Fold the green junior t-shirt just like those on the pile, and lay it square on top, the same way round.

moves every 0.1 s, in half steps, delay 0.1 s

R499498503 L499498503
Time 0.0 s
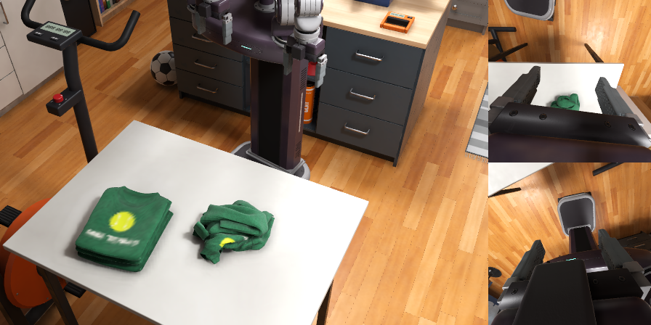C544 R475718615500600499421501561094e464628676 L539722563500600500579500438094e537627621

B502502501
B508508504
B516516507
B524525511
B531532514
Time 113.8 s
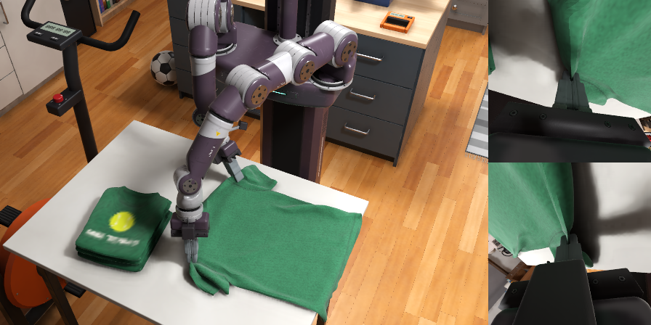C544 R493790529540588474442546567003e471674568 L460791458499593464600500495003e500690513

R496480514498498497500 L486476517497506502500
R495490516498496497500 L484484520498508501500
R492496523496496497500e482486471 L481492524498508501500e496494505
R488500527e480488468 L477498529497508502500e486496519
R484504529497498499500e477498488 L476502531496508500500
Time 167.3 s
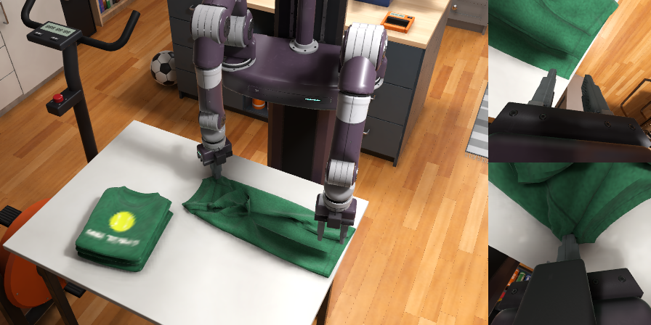C544 R475795537500600500412500453000e477668546 L551773459499600496598500479044e562657497

R500492500 L501498502500504500500
R501486502 L501498502502510499500
R500480500498502501500e499482498 L500498500502518499500e499504498
R500476496498504501500e498476497 L497498499502524499500e499504498
R498470492500504500500e498474497 L497498499502528499500e499504498
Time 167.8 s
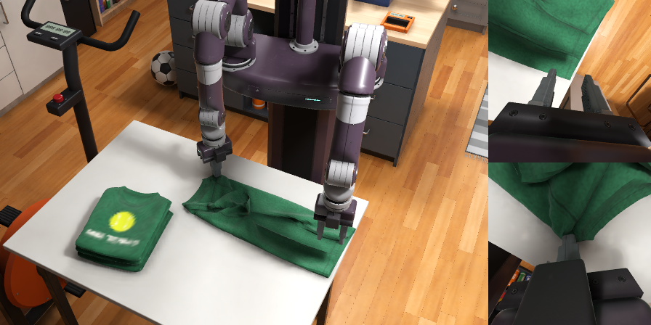C544 R475792537500600499411500454000e478666548 L551773459499600497595500470044e562657497

R499468489500504500500e499472498 L500498500502532499500e499504498
R497466479500506500500e502474499 L500498500502532499500
R498466467500506500500e503474496 L499498498502534499500e499502498
R495466455500506500500e503480494 L498498497500534500500
R496468447500506500500e503482489 L499500498500534500500e500504500
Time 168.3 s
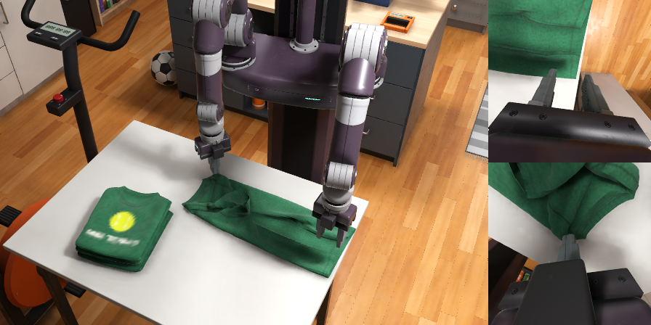C544 R474783531500600500409500458000e478659548 L550773458500600499582500443044e562658496

R495474441500506500500e503490480 L499498498502534499500
R495482441500506500500e500498479 L499498498502534499500
R494490444500506500500e498506476 L499498498500534500500
R497496449500506500500 L498498501500534500500
R497500449499506498500 L497498499500534500500
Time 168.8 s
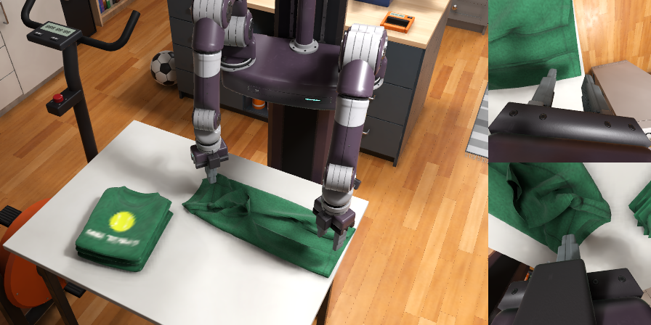C544 R473778515500600500407500463000e479657543 L550773457500600500560500420044e561659496

R496502452497506499500 L499498498500532500500
R495504455498506501500 L499498498500530500500
R497506461 L500498500500526500500
R498506471500504500500 L500498500500520500500
R498504480 L500498500500514500500
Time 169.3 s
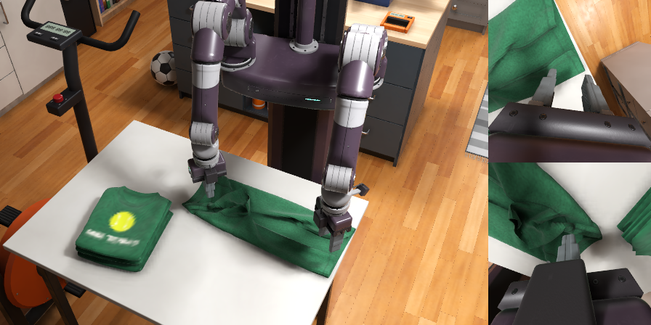C544 R472779503500600500405500467000e478661537 L549773456500600500536500407044e561659496

R500502491
hold
hold
hold
R497504499498502501512 L499498503498504501500
R493510495 L498498501498508501500
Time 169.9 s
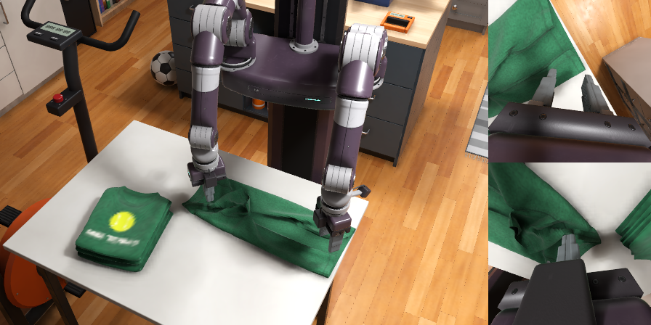C544 R472780501500600500405500469003e478663536 L549773456500600500532500405044e561659496

R492518493500504500500 L500498500500512500500
R492522493500506500500 L500498500500514500500
R493524495500508500500 L500500500500518500500
R496524497498508501500 L500498500500522500500
R507522505498510501500 L500498500498524501500
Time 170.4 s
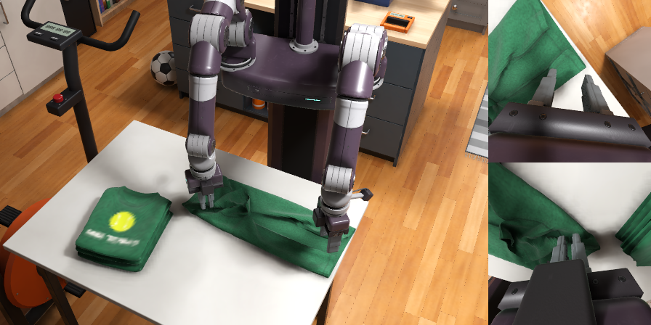C544 R470786499500600500404500474012e477667533 L549773456500600500519500402044e561659496

R520518512498510501500 L498498501498524501500
R533514518500510500500 L498498501500526500500
R540512523500512500500 L500498500500528500500
R543512524500512500500 L500498500500526500500
R544510521499510498500 L500498500500526500500
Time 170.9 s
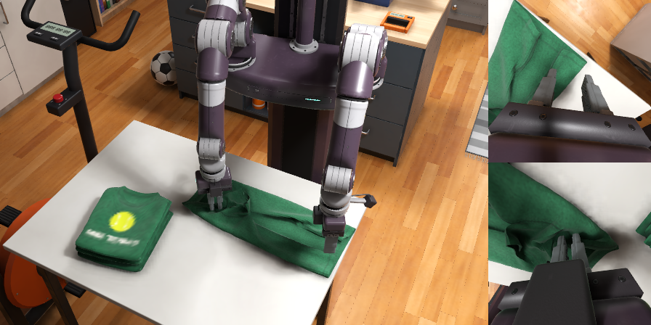C544 R477791503500600500401500484012e480670532 L549773455500600500494500400044e561660495

R543510520499510498500 L500498500500526500500
R542508518500510500500 L500498500500524500500
R541504512500510500500 L498498501500524500500
R544502510500512500500 L497498499500526500500
R545502507500512500500 L499498498500528500500
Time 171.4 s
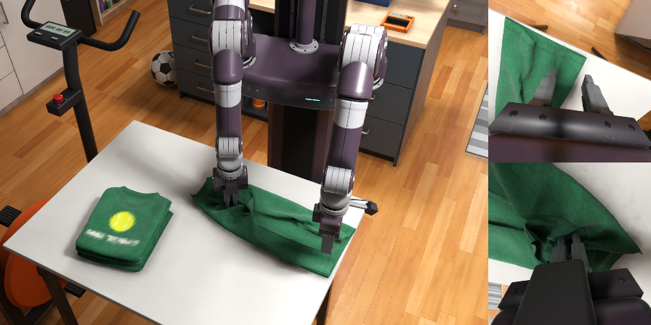C544 R489793507500600499400500493012e488671532 L549773455500600500471500404044e561660495

R545502503499510498500 L500498500500528500500
R546500500499510498500 L500498500498526501500
R546496497499512498500 L498498501498526501500
R545492495500512500500 L498498501500528500500
R543490495500510500500 L498498501500528500500
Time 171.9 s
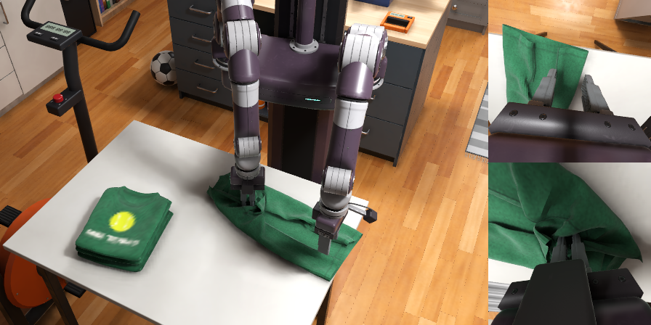C544 R501793507500600499400500504012e496671532 L548773454500600499448499415044e561660495

R538486495499510498500 L500498500500526500500
R534480495499510498500 L500500500500526500500
R530474497502510499500 L500500500500524500500
R527470499502508499500 L500500500500522500500
R524468498500508500500 L500500500500520500500
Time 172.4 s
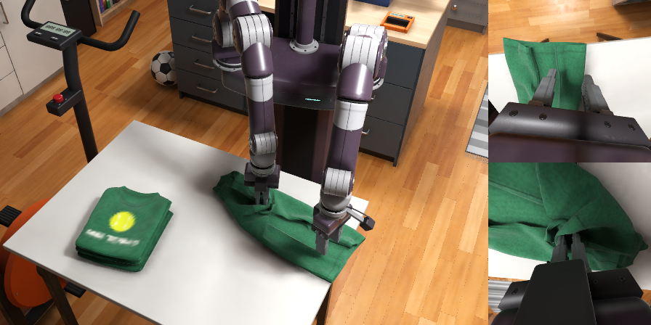C544 R511788505500600500401500514012e503668534 L548773454500600500429500430044e561661495

R521466500500508500500 L500502500498520501500
R516468500499506498500 L500502500498516501500
R510472501499506498500 L499500503500514500500
R505478502500504500500 L499500503500510500500
R505482502 L499500503500506500500
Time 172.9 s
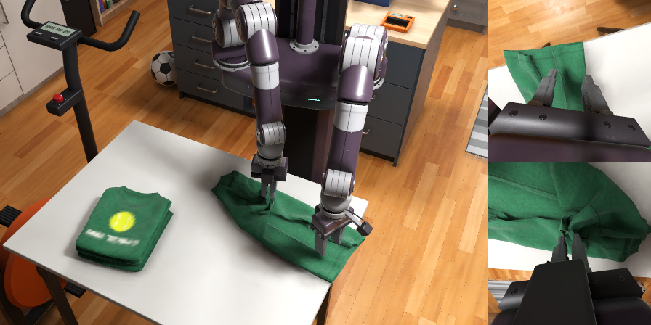C544 R515780505500600499402500520012e505662537 L548774453499600500419500442044e561662495

L501498502500504500500
hold
hold
R498498501
hold
hold
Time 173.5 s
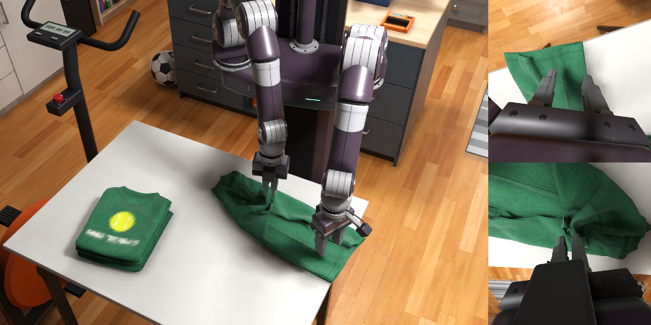C544 R516779505500600499402500520012e505661538 L549774453499600500417499444044e561662494

R499498507500498500524 L489502509499506498500
R498496513500494500500 L476508515499514498500
R495494519500490500500 L462514523500522500500
R492494523502486499500 L456520529500528500500
R489496526502484499500 L456526529500532500500
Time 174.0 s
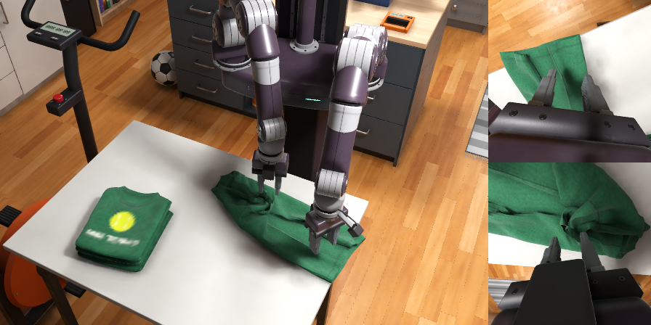C544 R515778507500600499401500516036e505660539 L544776456500600500412500452044e558663495

R491498525500484500500 L460532527500532500500
R492500527500482500500 L463536525500532500500
R492500527500480500500 L470538524500530500500
R490504528503480501500 L475544521498528501500
R493506524500480500500 L478546519498526501500
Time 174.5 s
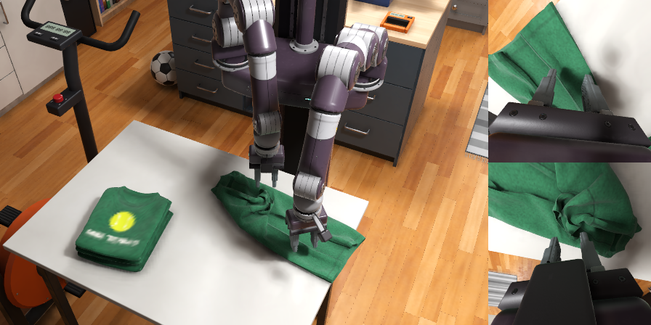C544 R513778513500600500400500499036e504658541 L534785462501600500402501479044e549669496

R494508522500484500500 L485540515501520502500
R495506516500488500500 L491530509501514502500
R498502508 L496514505498508501500
R498498505500498500500 L497504504
R499498503
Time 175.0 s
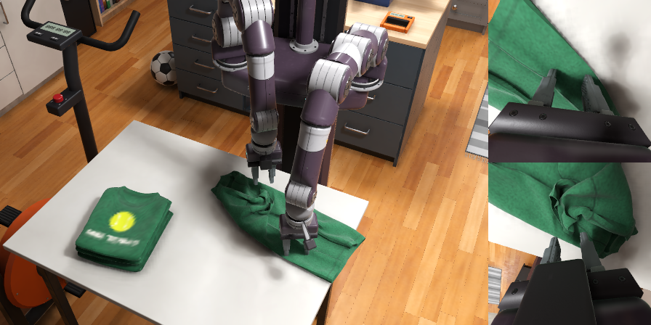C544 R511780518500600500401500486036e504658542 L530795465500600500400500496044e546677495

hold
hold
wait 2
L502498499
hold
L501498502
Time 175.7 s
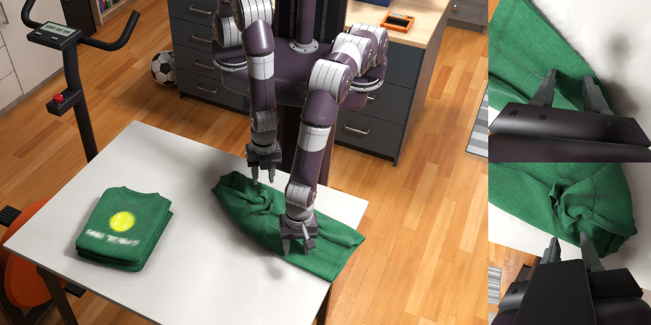C544 R511780518500600500401500486036e504658542 L530795465500600500400500496044e546676495

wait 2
R503508501500496500494
R507520501500490500500
R507530501500486500500 L500500504
R508536498500486500500
R506540499500488500500 L500500504
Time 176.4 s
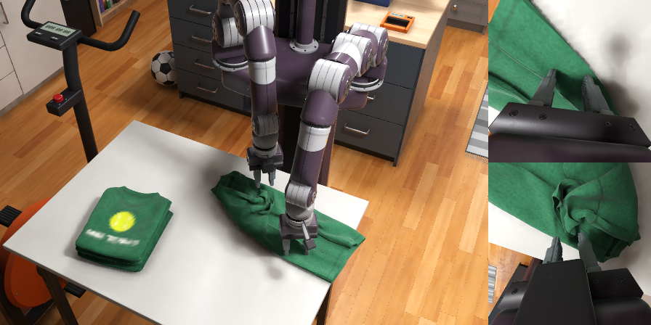C544 R512784517500600500402500480030e505661540 L530795465500600499400500496044e546676495

R504538500500490500500 L502500503
R503530501 L502500503
R503524501497496499500
R503514501 L499500503
R501504502500498500500
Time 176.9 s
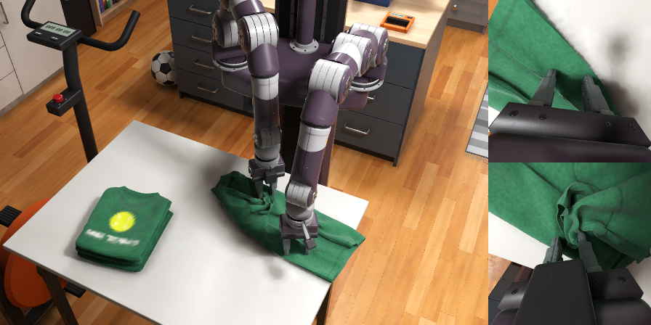C544 R513794517500600500404500473030e507670536 L530795466500600499400500496044e546677495

hold
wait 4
R499500503 L501500502
hold
L501502502
hold
